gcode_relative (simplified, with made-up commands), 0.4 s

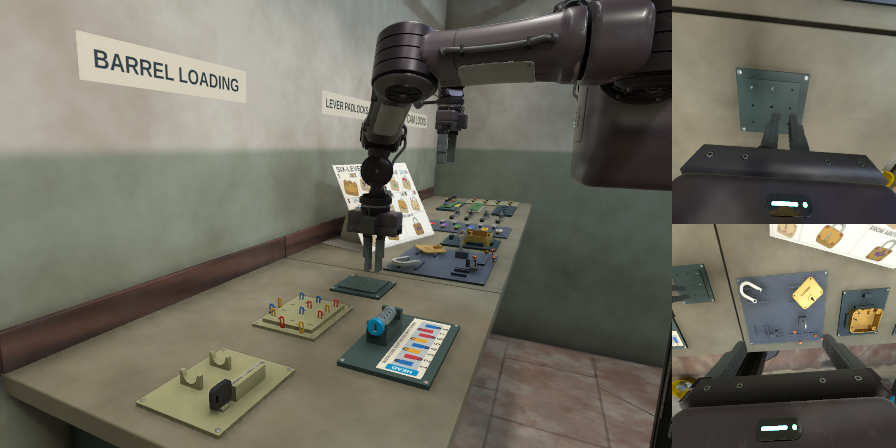R 417 -317 286, 0 0 -100, 0 -100 0, 110. L 500 -13 57, -1 0 -100, -100 1 1, 13. Base. Camera 185 856 325, 42 -89 -19, -90 -43 3

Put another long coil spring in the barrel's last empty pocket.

T2 G91 G1 X19.0 Y-39.8 Z-21.5
